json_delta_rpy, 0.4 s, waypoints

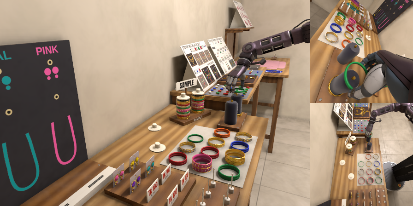R 379 -441 147, 0 0 -100, 57 82 0, 60, tips 13 3 105, 18 77 105, 3 75 105, -10 70 102, -22 71 93. Base. Camera 388 688 454, 33 -89 -32, -94 -34 -4

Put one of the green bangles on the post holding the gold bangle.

{"arm": {"position": {"x": 1.2, "y": 0.3, "z": -31.4}, "rotation": {"roll": 0.4, "pitch": 0.0, "yaw": -0.5}, "grip": 0.58, "thumb": {"thumb_x": 0.4, "thumb_y": 11.5, "thumb_z": 0.1}, "index": {"index_x": -0.3, "index_y": -9.1, "index_z": 0.1}, "middle": {"middle_x": 0.0, "middle_y": -3.0, "middle_z": -0.1}, "ring": {"ring_x": 0.0, "ring_y": 0.5, "ring_z": 0.0}, "little": {"little_x": -0.4, "little_y": 1.3, "little_z": -1.1}}, "base": {"forward": -0.6, "left": 1.1, "turn_left": 0.0}}
